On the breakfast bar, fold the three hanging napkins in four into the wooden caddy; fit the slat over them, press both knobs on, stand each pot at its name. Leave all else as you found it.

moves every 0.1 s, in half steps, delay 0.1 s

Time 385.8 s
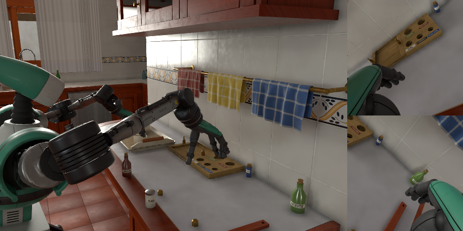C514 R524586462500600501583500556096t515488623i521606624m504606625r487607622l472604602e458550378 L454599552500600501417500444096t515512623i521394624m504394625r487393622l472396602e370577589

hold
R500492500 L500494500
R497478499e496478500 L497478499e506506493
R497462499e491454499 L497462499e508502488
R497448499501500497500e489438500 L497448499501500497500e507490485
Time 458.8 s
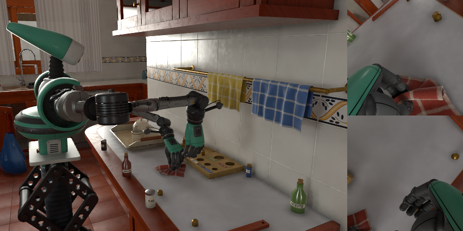C514 R516600527467564569529577442033t515522625i521571625m504571625r488572622l472574610e456546457 L498645577500600500448500586000t518454621i522439626m504442625r487447622l472445610e417578638

hold
L500500500500498500500
Li497523490
hold
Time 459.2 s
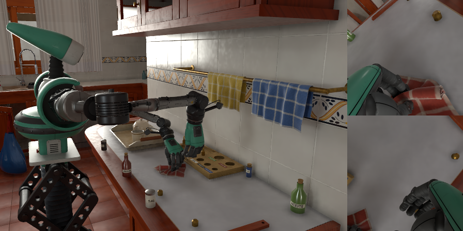C514 R516600527467564569529577442033t515522625i521571625m504571625r488572622l472574610e456546457 L498646577500600500448500585000t518454621i522439626m504442625r487447622l472445610e417579638

hold
hold
hold
Lt502477488i504521492m500507497r500498500l500499500
Lt499497497i504509496m500496499r500490501l499490501
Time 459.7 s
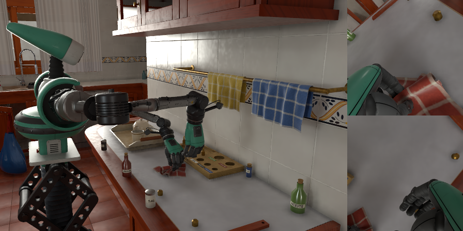C514 R516600527467564569529577442033t515522625i521571625m504571625r488572622l472574610e456546457 L498646577500600500448500585000t518454621i516439625m504444625r487447621l472445610e417578638

Lt497520503i503492499m500489500r500482501l499485501
Lt496529503i503486500m500483500r500480500l500484500
Lt497531503i503482501m500483501
Lt499516501i502490501m500490501r500492499l501492499
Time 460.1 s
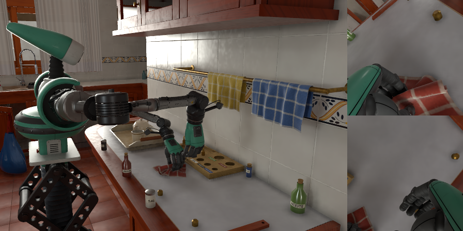C514 R516600527466564569529577442033t515522625i521571625m504571625r488572622l472574610e456546457 L498646577500600500448500585021t516468623i520433625m504433625r487431622l472431611e417579638

Lt500504500i500498500l501494499
hold
hold
Lm500501500l500499500
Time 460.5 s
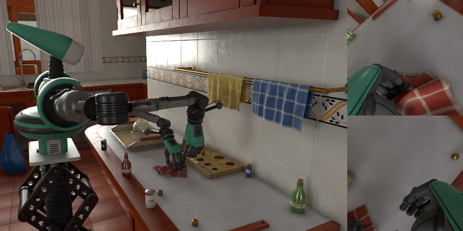C514 R516600527467564569529577442033t515522625i521571625m504571625r488572622l472574610e456546457 L498646577500600500448500585045t515483624i521424625m504423626r487423621l473422609e417579638

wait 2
L500492500e503490503
L499484503e502484506
L498472505
L496464506m500501500r500502500l500502500
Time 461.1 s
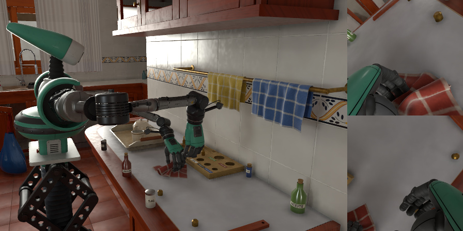C514 R516600527466564569529577442033t515522625i521571625m504571625r488572622l472574610e456546457 L498644577500600500447500585044t515483624i521424625m504424626r487423621l473421609e417577639

L494464513t500495500i500503500m500502500r500507500l500507500
L490466519t500498500i500502500r500502500l500501500
L483472530t500496500i500502500r500501500l499500500
L481476535t500491499i500505499m500504499l500499500
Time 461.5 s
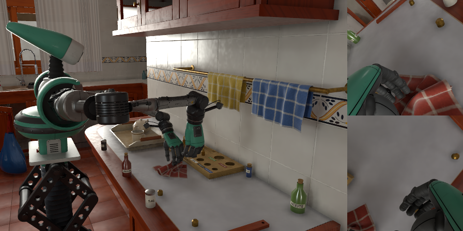C514 R516600527466564569529577442033t515522625i521571625m504571625r488572622l472574610e456546457 L497637580500600500447500585040t515480624i521426625m504426626r487428621l473426609e416573643

L483484530t500499500i500501500m500501500
L488490519
L493496511
hold
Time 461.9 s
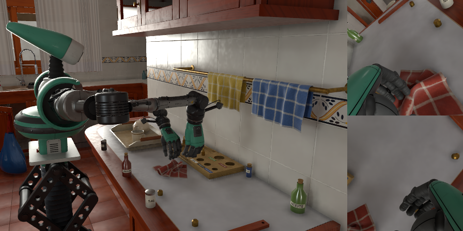C514 R516600527466564569529577442033t515522625i521571625m504571625r488572622l472574610e456546457 L494633586500600500447500585035t515477624i521428625m504428625r487426621l472425609e412572649

hold
hold
L497502503499500498500m500501500r500501500l500501500
L494506507t500495499i500503499m500502499r500506500l500505500
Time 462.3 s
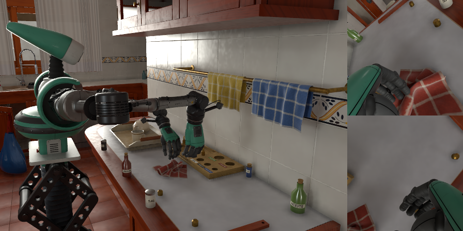C514 R516600527466564569529577442033t515522625i521571625m504571625r488572622l472574610e456546457 L493633586500600500447500585037t515479624i521427625m504427626r487426621l473425609e412572649

L490514512497502497500t500499500i500502500m500503500r500502500l500502500
L486520514492502496500t500496500i500504500m500505500r500505500l500505500
L488524513492500496500i500503501r500505500l500505500
L491524510494500496500t500495500i500506500m500505500e487512511
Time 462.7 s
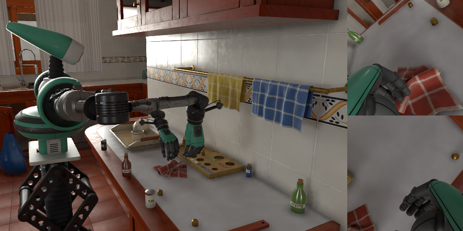C514 R516600527466564569529577442033t515522625i521571625m504571625r488572622l472574610e456546457 L491637588502600497448504585030t515476624i521430625m504431625r487431621l472429609e409574652

L493524505t500491500m500505500r500505500l500505500
L496524501t500491501i500506500m500505500r500505500l500505500
L500526496t500497500i500505500m500505500r500505500l500505500
L502524493t500497500i500505500m500505500r500504500l500504500
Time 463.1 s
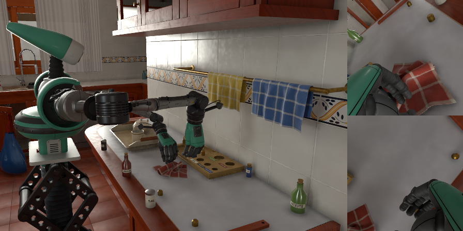C514 R516600527467564569529577442033t515522625i521571625m504571625r488572622l472574610e456546457 L490642589504600495448506585015t515467625i521437626m504437625r487438621l472436609e407577653

L502520495t500494498i500504499m500502499r500505500l500505500
L503512497t501486496i500506498m500503499
L501504497t500501500i500501500m500501500r500501500l500501500
Lt500497499i500503499m500502500r500503500l500503500
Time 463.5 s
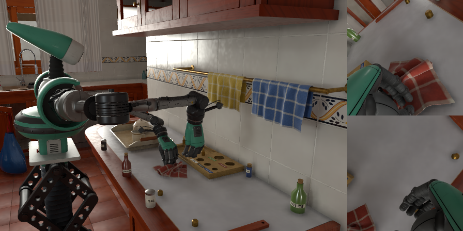C514 R516600527467564569529577442033t515522625i521571625m504571625r488572622l472574610e456546457 L491646588504600495449506585001t516458622i521443624m504441625r487443622l472441609e408579651

L500500500t499507502i500498501m500500501r500498500l500498500
Lt500499500i500501500m500501500r501503500l500503500
Lt501493498i500503499m500502499
L501502497t500502501i500499501m500499500r500498500l501498500
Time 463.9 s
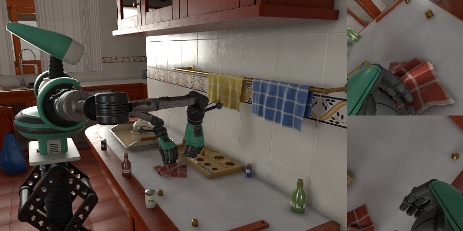C514 R516600527467564569529577442033t515522625i521571625m504571625r488572622l472574610e456546457 L491646588504600495448506585004t515462623i521443625m504442625r488444622l472442610e408579651

L502506493
L503508490
L502508495t500503501
L501506497
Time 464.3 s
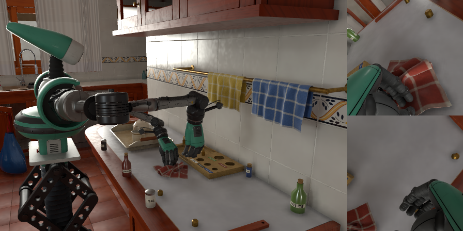C514 R516600527467564569529577442033t515522625i521571625m504571625r488572622l472574610e456546457 L491647587504600495449506586007t515464624i521442626m504441625r487442622l473439610e408580650

L500504500
hold
Lt500501500
hold
L499504503t500505500i500497499m500497500r500497500l500497500
L496504506t499506500
L493504509t499509501i500495500m500495500r500495500l500495500
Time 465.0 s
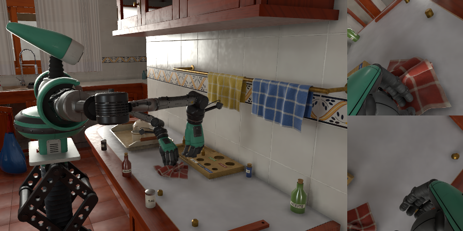C514 R516600527467564569529577442033t515522625i521571625m504571625r488572622l472574610e456546457 L492647587504600495448506585008t515464624i521441626m504441625r487441621l473439610e409580649

L492504512501500502500t499509501r500496500l500496500
L492504514t500511501i500494500m500495500r500494500l500494500
L492504514t500511501m500496500
L492504512501500502500t500512500i500495500m500495500r500495500l500496500
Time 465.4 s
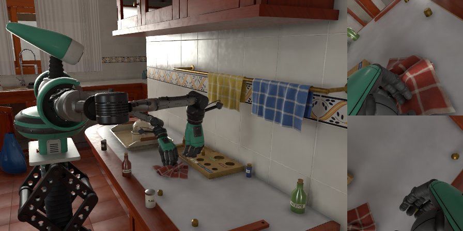C514 R516600527467564569529577442033t515522625i521571625m504571625r488572622l472574610e456546457 L490647589503600495448506585020t514470624i521436625m504436625r487435621l473433610e408580651

L492506512t500511500i500496500m500496500r500496500l500496500
L492506512503500501500t501511500i500495500m500495500r500495500l500495500
L492504512t501510500i500496500m500496500r500496500l500495500
L493504511m500497500
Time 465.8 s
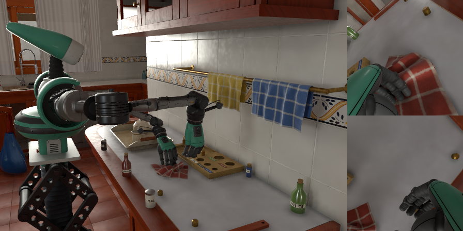C514 R516600527467564569529577442033t515522625i521571625m504571625r488572622l472574610e456546457 L489647591503600496448505585035t515480624i521430625m504430625r487429621l473427610e406580652

Lt501505501
Lt500497501i500501500m500501500r500504500l500504500
Lt500488500i500504500m500503500r500506500l500507500
Lt501481497i500508498m500505499
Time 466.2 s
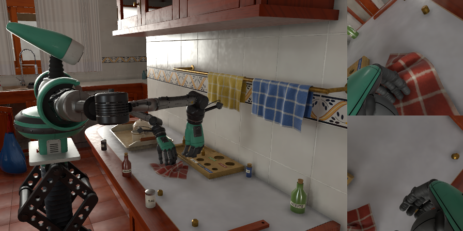C514 R516600527467564569529577442033t515522625i521571625m504571625r488572622l472574610e456546457 L489647592503600497448504586043t515485624i521428625m504427625r487428622l473425610e406580653

Lt501479496i500509498m500505499r500503500
Lt501489498i500506499m500504499r500504500l500504500
Lt500498500m500503500r500504500l500504500
Lt499503502i500500501r500505500l500504500
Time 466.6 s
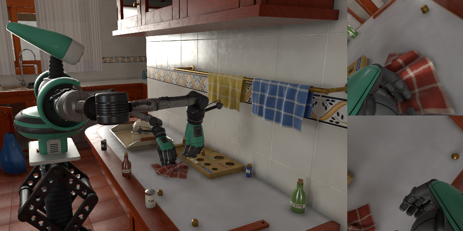C514 R516600527466564569529577442033t515522625i521571625m504571625r488572622l472574610e456546457 L488648592502600497448504586015t516465621i521437623m504433624r487434622l473432610e406580653

L497498499501502502500t499506502i500499501l500503500
L497492499503508501500m500501501r500503500l500503500
L496490501505512502500
L496492501505508502500t500504501i500497501m500498501r500497500l500497500
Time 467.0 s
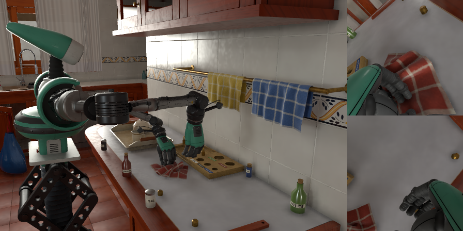C514 R516600527467564569529577442033t515522625i521571625m504571625r488572622l472574610e456546457 L488647592502600497450503587019t515469623i521436625m504435625r487439622l473436610e406580653

L496498501505502502500t500506501i500494501m500495500r500491500l500492500
L496506501t500507501i500493501m500494500r500490500l500489500
L498510501i500495500r500492500
L500510500
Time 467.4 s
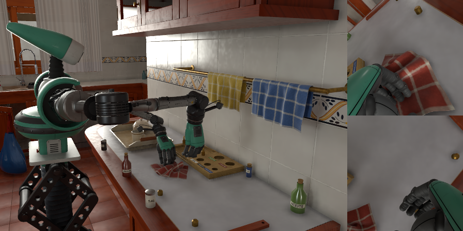C514 R516600527467564569529577442033t515522625i521571625m504571625r488572622l472574610e456546457 L487647592500600501453499588029t515475624i521431626m504431625r487432622l472430610e407579652

L500508500m500499500
hold
Lm500498500
Li500498500
Li501497500
Li501498501r500501500l500499500
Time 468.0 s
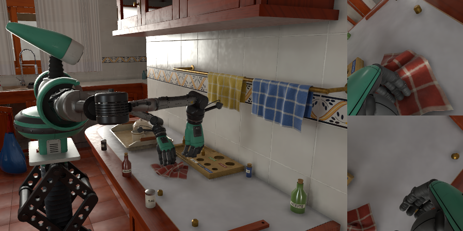C514 R516600527467564569529577442033t515522625i521571625m504571625r488572622l472574610e456546457 L487647592500600501453500588034t515478624i521429625m504429625r487428622l472426610e407579652

Lt500496500i500503500m500504500r500505500l500504500
hold
Li500504500m500504500
Lt501485496i500507498m500502499r500504500l500505500
Lt503472491i499513496m500505498
